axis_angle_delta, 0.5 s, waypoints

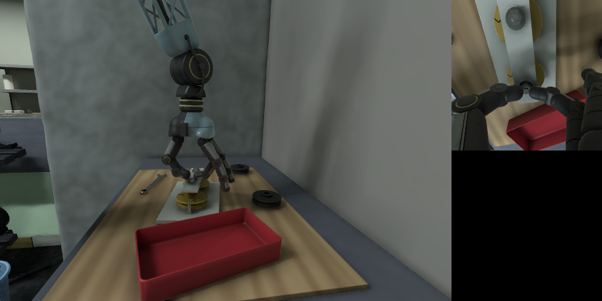R 633 183 103, 0 -1 -100, 95 -31 0, 8, tips 0 -18 158, 30 100 174, 0 14 161, -30 95 176. Camera 629 -373 299, 16 96 -21, 99 -16 2

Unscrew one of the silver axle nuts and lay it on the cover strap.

position: 0.0 0.1 0.1; rotation: 0.00 0.01 1.00 54.3; gripper: 0.0; thumb: 0.0 0.9 -0.5; index: 0.0 -0.4 0.2; middle: 0.0 -1.4 -0.8; ring: 0.0 0.0 0.0
